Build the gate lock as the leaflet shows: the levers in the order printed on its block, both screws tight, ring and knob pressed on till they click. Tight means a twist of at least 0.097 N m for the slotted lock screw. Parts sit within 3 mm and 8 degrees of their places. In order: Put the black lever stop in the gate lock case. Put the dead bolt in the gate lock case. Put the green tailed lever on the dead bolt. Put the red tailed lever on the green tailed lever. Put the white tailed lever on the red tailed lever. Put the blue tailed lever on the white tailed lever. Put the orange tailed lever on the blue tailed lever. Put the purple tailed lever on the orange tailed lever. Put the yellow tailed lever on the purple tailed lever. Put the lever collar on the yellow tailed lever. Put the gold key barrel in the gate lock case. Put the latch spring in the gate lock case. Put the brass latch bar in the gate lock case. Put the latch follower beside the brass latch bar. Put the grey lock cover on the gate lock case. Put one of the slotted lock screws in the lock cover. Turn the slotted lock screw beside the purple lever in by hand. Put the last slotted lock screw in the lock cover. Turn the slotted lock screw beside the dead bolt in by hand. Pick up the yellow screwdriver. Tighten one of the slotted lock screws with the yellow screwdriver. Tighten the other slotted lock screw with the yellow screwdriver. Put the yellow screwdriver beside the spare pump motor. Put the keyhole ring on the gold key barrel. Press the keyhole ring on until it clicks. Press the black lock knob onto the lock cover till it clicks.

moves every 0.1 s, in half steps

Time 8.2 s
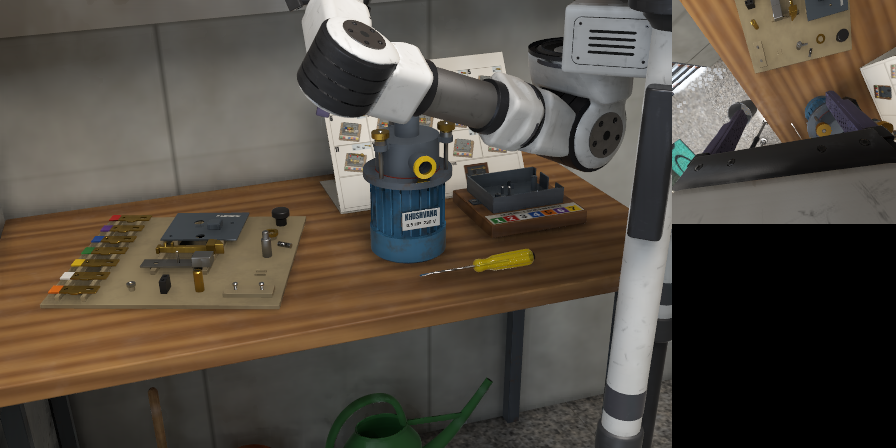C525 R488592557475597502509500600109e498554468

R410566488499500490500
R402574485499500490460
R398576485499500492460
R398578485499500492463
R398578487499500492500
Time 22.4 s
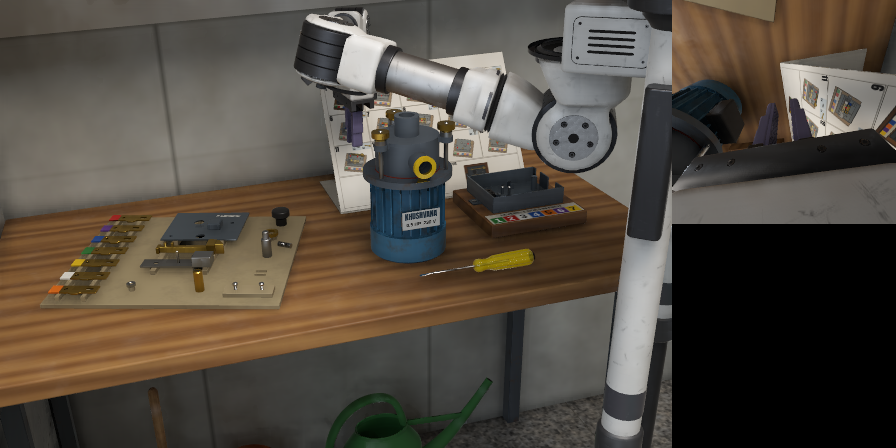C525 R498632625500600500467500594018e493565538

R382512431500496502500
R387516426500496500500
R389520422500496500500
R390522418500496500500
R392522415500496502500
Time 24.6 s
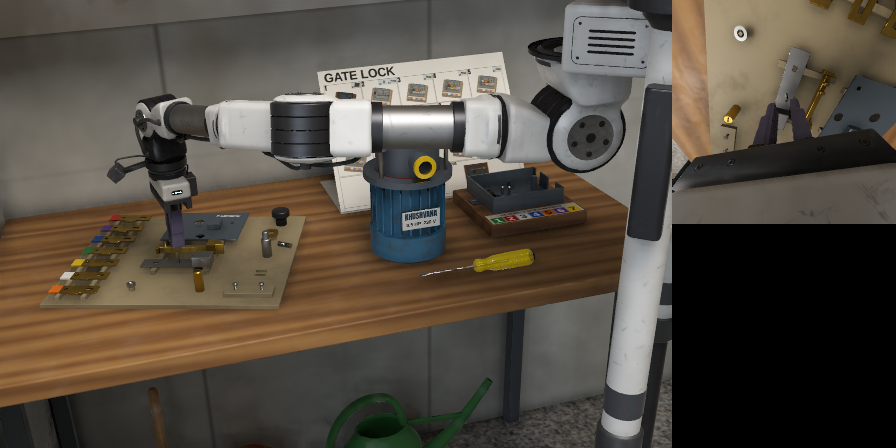C525 R420654566499600500458500591018e484582503

R498518502
R495534507
R497536506
R498526504
R498520500
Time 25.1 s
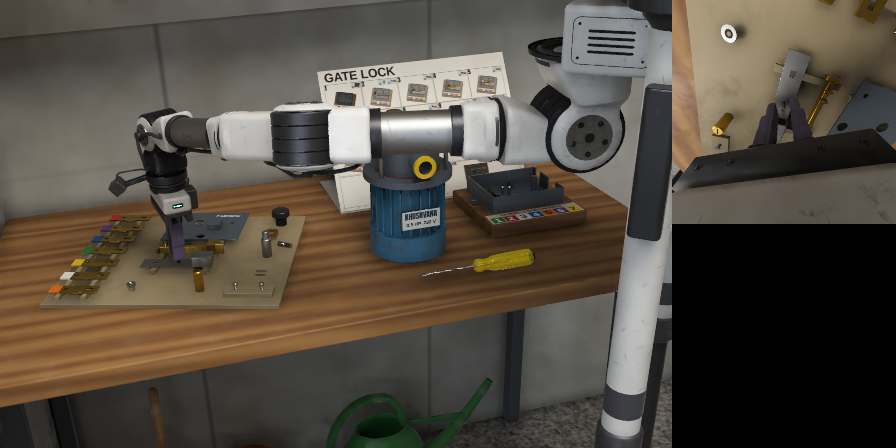C525 R419661567500600500458500591018e484586505

R500520500
R500514500
hold
hold
R500498500502500498482
hold
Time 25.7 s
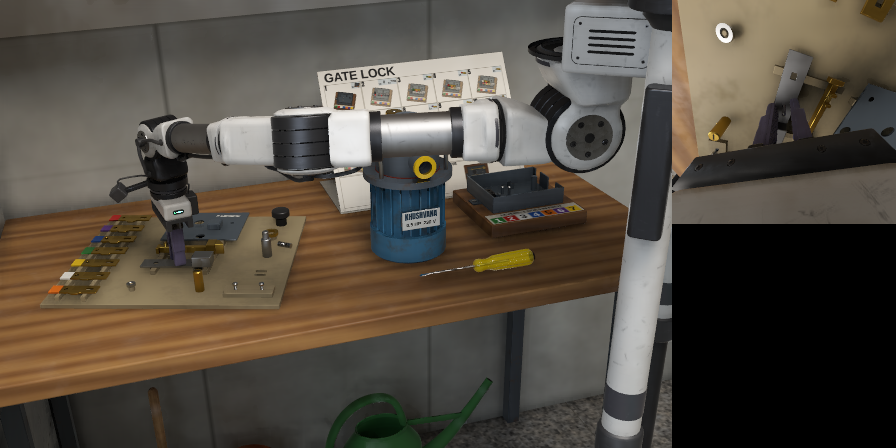C525 R419663567500600500458500591018e484588506

R500500500500500500500
hold
hold
hold
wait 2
R500482500
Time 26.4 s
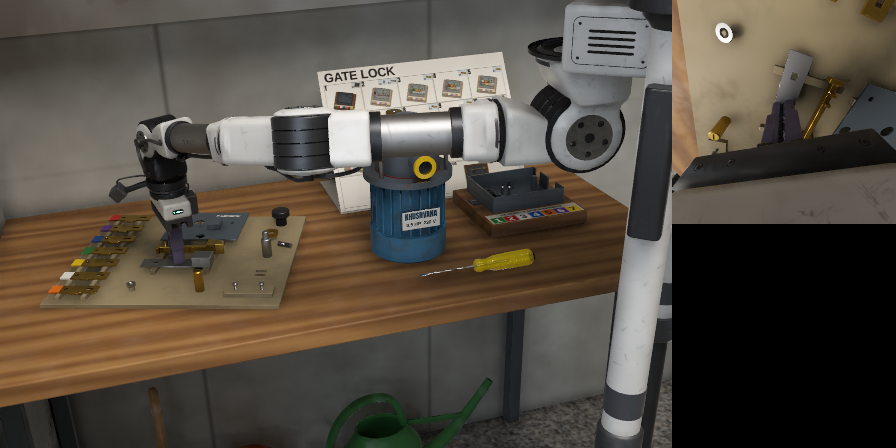C525 R419663567500600500458500591004e484588506

R500460500
R502426500
R513406507
R544408529500498500500
R578424552500496498500
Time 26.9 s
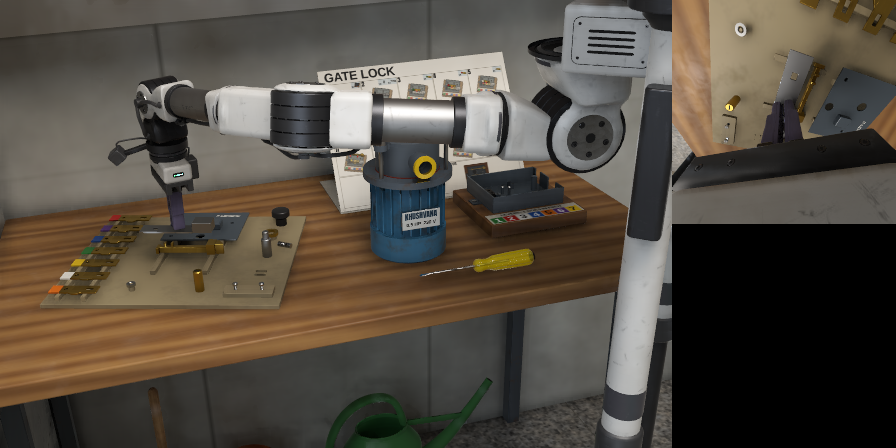C525 R423645569500600501457499591004e484577503

R598442566500494498500e508448497
R607452573500492498500
R611460574500492498500
R611460574500494498500
R611460574500494498500
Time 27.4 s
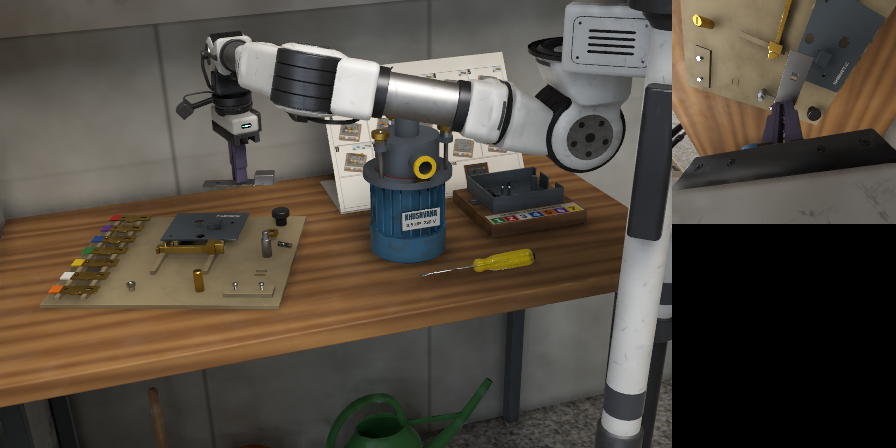C525 R451632588500600500452500588004e486566506

R613458576500492500500
R613460572500492500500
R614462570502494498500
R616464567502494498500
R620470563500492498500e512490555
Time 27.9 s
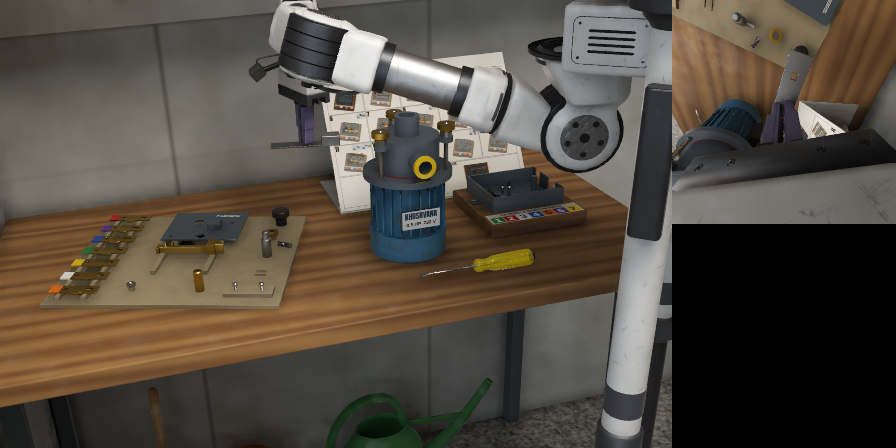C525 R481621608500600500446499584004e489558518

R623474557500492498500e510502557
R627480552500494500500e515498559
R630486546500494500500e521486558
R633494537500492498500e519502560
R634506527500492498500e515520559
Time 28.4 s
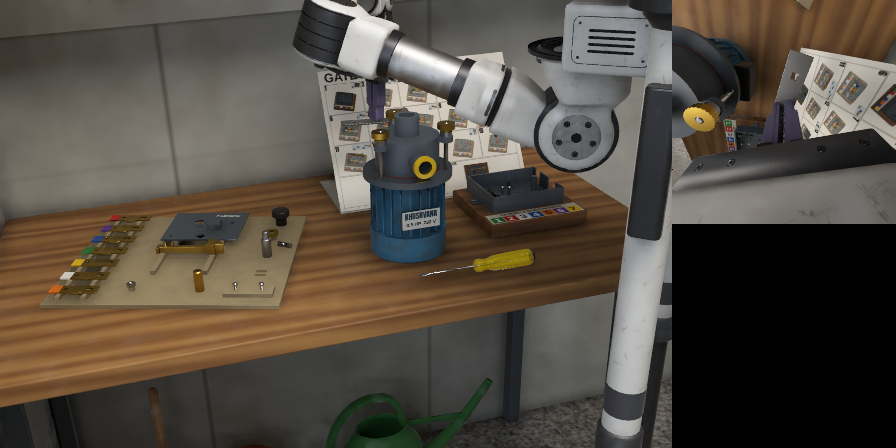C525 R516617621500600500440500580004e494557534

R633516517500492498500e516518557
R634526509500492500500e522504554
R633536499500494500500e526502555
R630544492500494498500e528504553
R625550486502492498500e530510555
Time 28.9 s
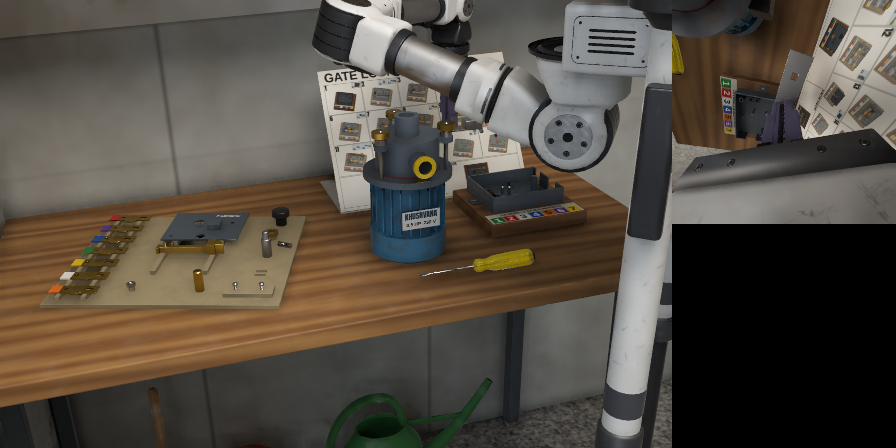C525 R551625623499600500435500576004e500559549

R623558482500492498500e535514559
R621560480500494498500e539516562
R610558480500494498500e541518560
R597552481e540518554
R567544486500496500500e531520541
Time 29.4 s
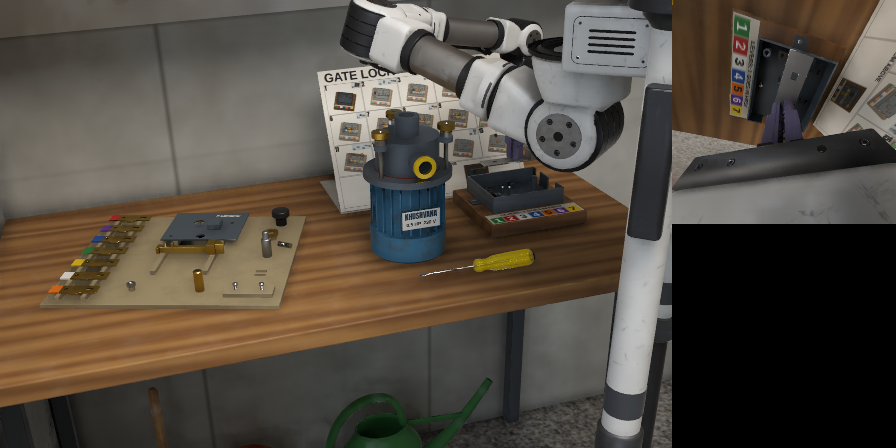C525 R581641618500600500431500572004e511563565

R539534492
R516518496
R506506499
hold
hold
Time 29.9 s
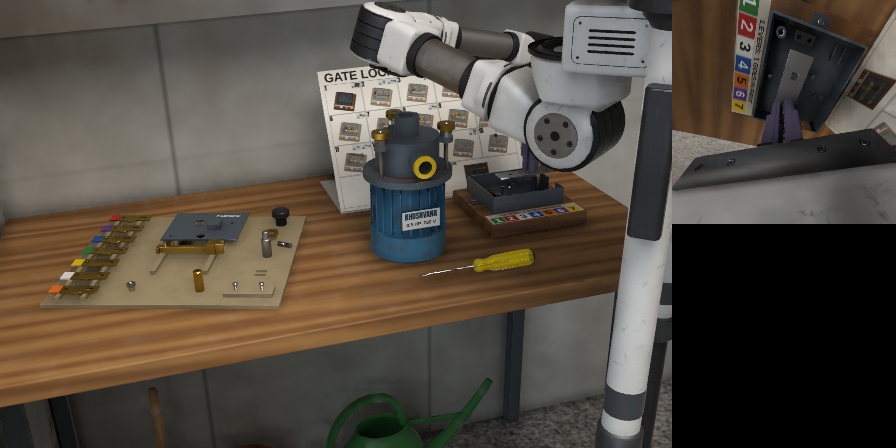C525 R587645617499600500430500571004e514566569

R498498500
hold
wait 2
R500500500
R500504502500498500500
R498508502
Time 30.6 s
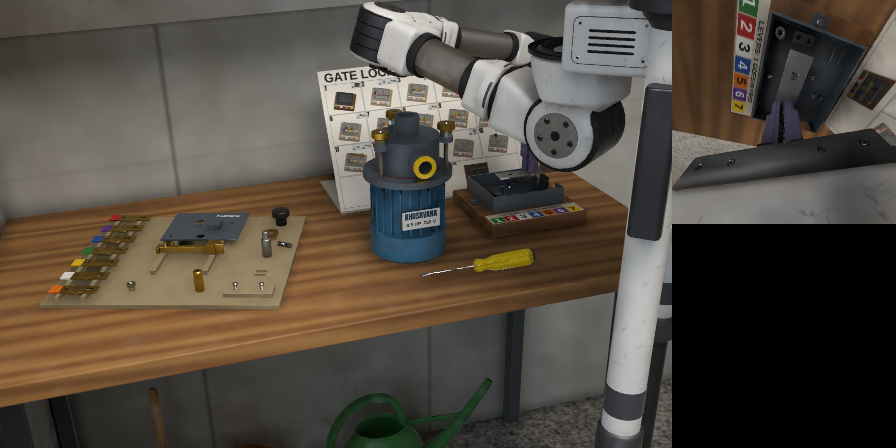C525 R587646617499600500429500571004e514566569

R498510502
R500510500
R500510500
R500510500
R500510500
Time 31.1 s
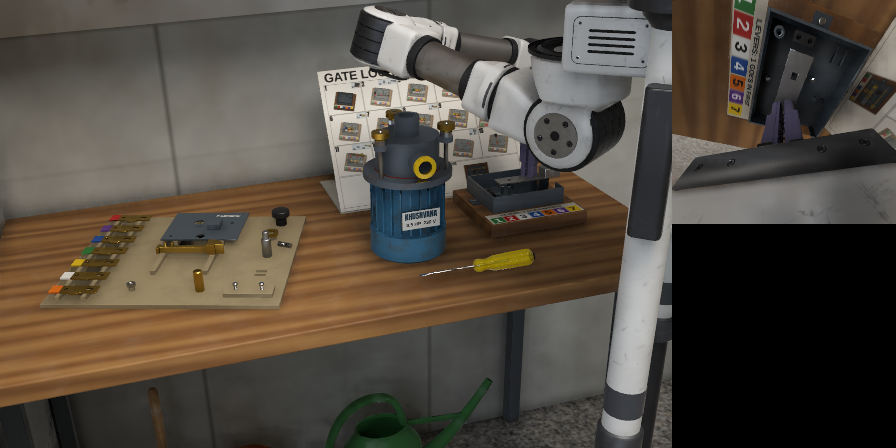C525 R586649617499600500429500571004e514568570

R500510500
R500510500
R500510500
R500510500
R500508500
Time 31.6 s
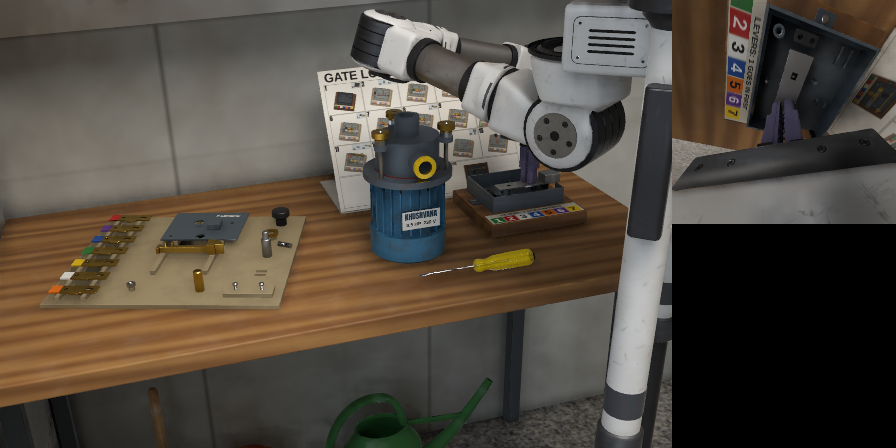C525 R586652617499600500429500571004e514569570

R500508500
R500510500
R500510500
R500510500
R500510500
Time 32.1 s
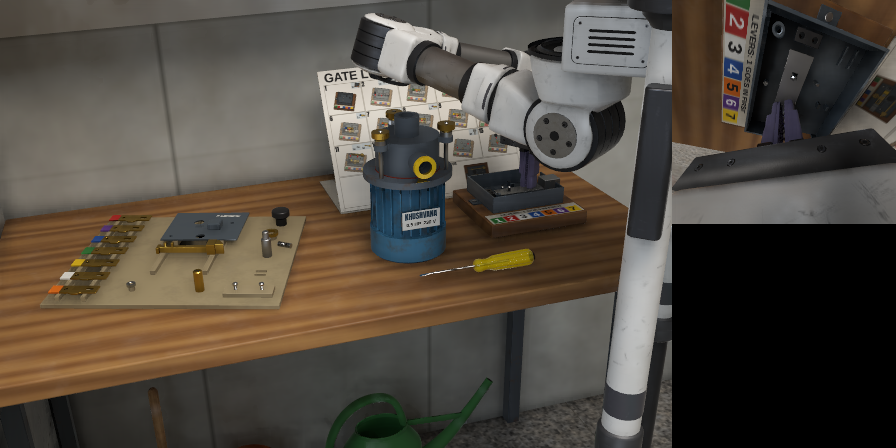C525 R586655617499600500429500571004e514571571

R500510500
R500510500
R500510500
R500510500
R502506500
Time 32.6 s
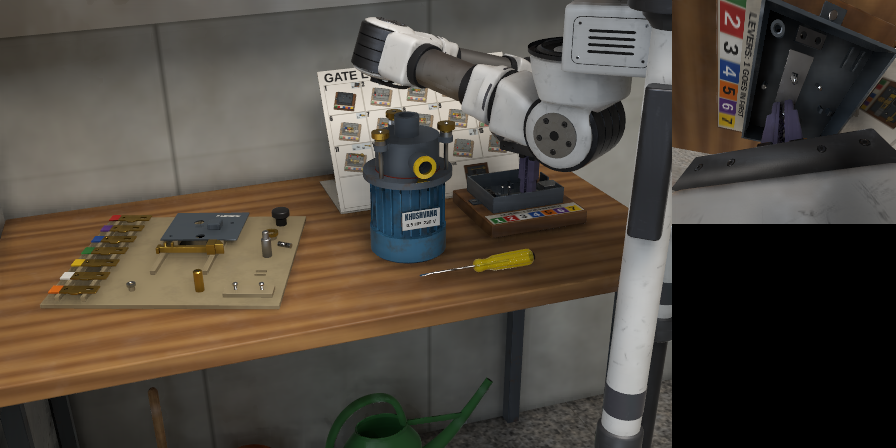C525 R586658617499600500429500571004e514572571

hold
R500500500
hold
hold
R500500500500500500511
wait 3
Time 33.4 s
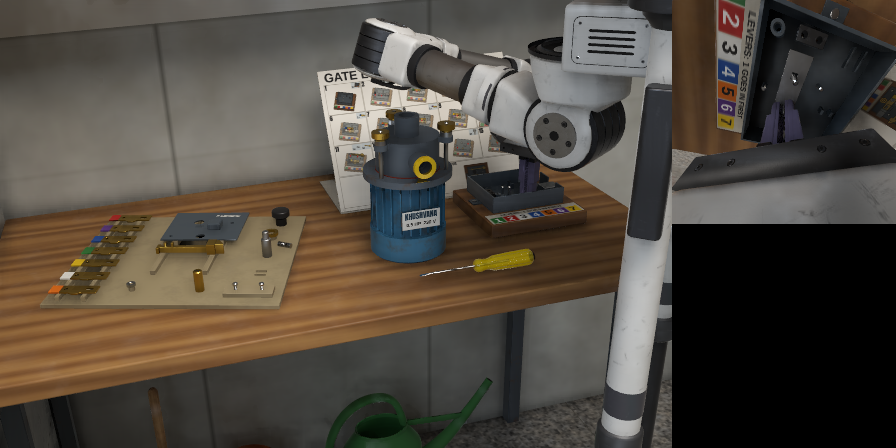C525 R586658617499600500429500571012e515572571

hold
hold
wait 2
R500476500
R500452500
R500434500
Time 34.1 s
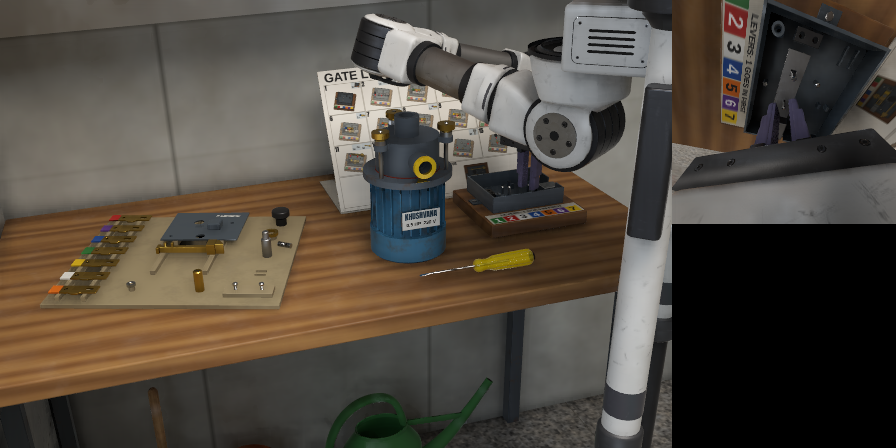C525 R587653618499600500429500571015e514570571

R492428501500500500509
R458428505500496500500
R420432509498490500500
R393438514498486500500
R381444517500486500500
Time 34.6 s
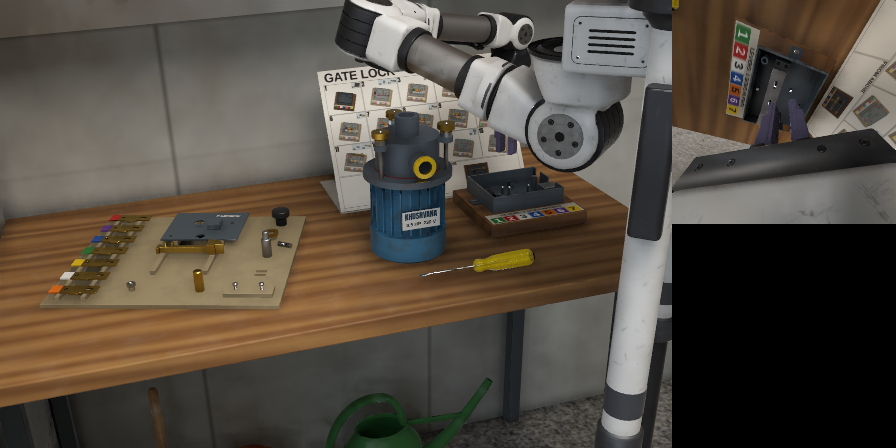C525 R572635619500600499425500566015e507561559

R375450516500486500500
R375452514500486500500
R373454512500484500500
R372458506500484500500
R369464499500484502500
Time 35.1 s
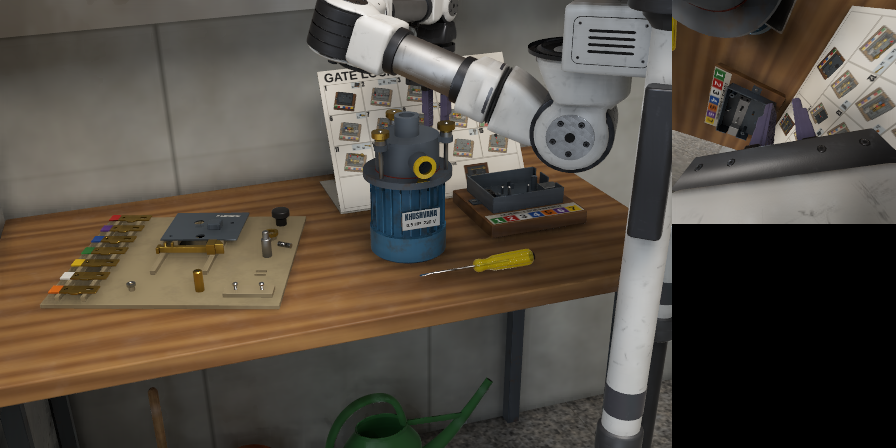C525 R538622622500600500417501555024e497557542

R368472491500486502500
R369480482500484500500
R370488472500484500500
R371498464500484502500
R372506456500484502500
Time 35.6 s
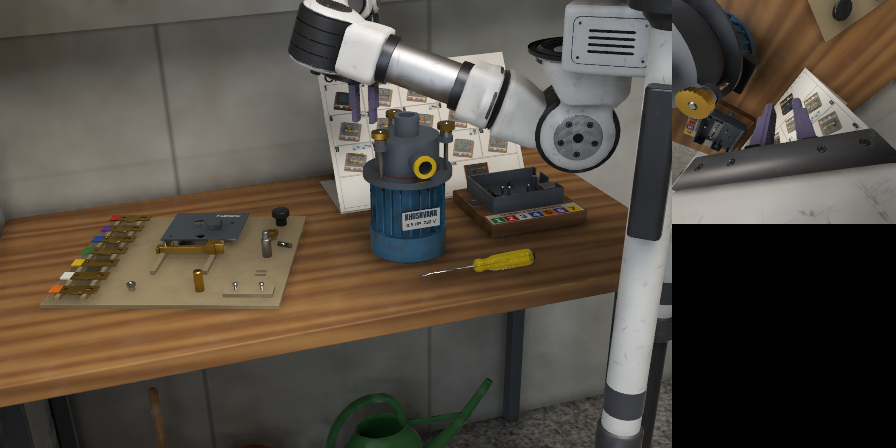C525 R503617616500600500409500542024e491558527

R377516445500484502500
R382524439500484500500
R388534434500484500500
R392540432500484500500
R395546427500486502500
